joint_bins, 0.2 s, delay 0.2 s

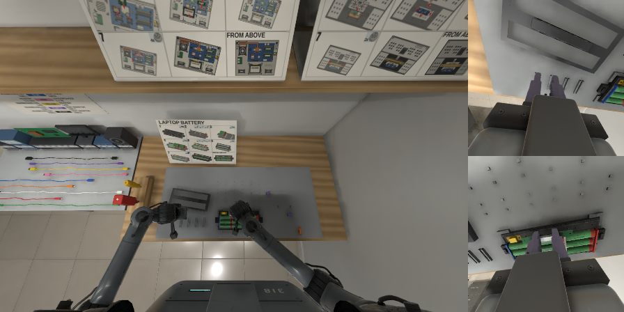R joints -11 9 -49 96 13 -81 36, 239 -22 54, 0 0 -100, 0 -100 0, 25. L joints -24 25 -5 108 -65 -67 79, 227 272 74, 0 0 -100, 1 -100 0, 22. Torso joints 640. Base. Head 0 69. Camera 216 0 947, 36 0 -93, 0 -100 0

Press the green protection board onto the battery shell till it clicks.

128 127 129 124 127 131 127 0 128 128 128 128 128 128 128 59 128 128 128 128 128 128
